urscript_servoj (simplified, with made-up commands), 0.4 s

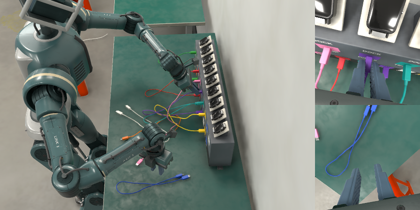R joints 38 71 -35 110 79 -96 -25, 405 -371 177, 4 6 -100, 83 -56 0, 24. L joints 67 24 -83 88 37 -72 69, 591 82 118, 58 0 -82, 0 -100 0, 10. Torso joints 445. Base. Camera 408 -1256 1427, 0 69 -72, 100 -3 -2
right: servoj([0.6621, 1.2370, -0.6145, 1.9259, 1.3796, -1.6674, -0.4296])
right: rq_move(200)
left: servoj([1.1723, 0.4273, -1.4409, 1.5417, 0.6381, -1.2646, 1.2037])
left: rq_move(232)
set_torso([0.445])
set_base([0.000, 0.000, 0.0000])

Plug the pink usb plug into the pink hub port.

left: servoj([1.1731, 0.4276, -1.4400, 1.5433, 0.6282, -1.2619, 1.2074])
left: rq_move(208)
set_base([0.000, 0.000, 0.0002])
